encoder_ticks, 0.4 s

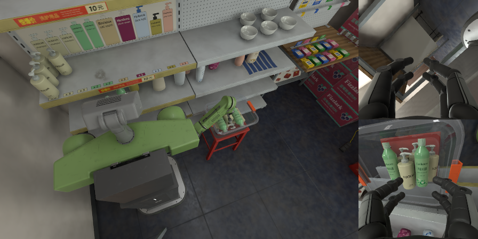R joints 77 -15 71 69 63 -141 -107, 213 -632 779, 19 -22 -96, 6 97 -21, 61, tips 19 -39 146, 18 38 146, -18 39 147, -18 -39 146. L joints 1 -23 23 31 115 142 -104, -67 234 452, -97 14 -19, 4 -71 -71, 20, tips 18 18 146, 18 -18 147, -18 -18 147, -18 18 147. Torso joints 516. Base. Camera -269 -109 1863, 45 -16 -88, -34 -94 0
2927,1877,2858,2828,2762,447,834,61,19,-39,146,18,38,146,-18,39,147,-18,-39,146,2060,1783,2315,2400,3359,3659,863,20,18,18,146,18,-18,147,-18,-18,147,-18,18,147,516,0,0,2048

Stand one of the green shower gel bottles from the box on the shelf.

2936,1893,2824,2805,2750,456,809,61,19,-38,146,18,38,146,-18,39,146,-18,-39,146,2060,1783,2315,2400,3359,3659,864,19,18,18,146,18,-17,146,-18,-18,147,-18,18,146,517,0,0,2048
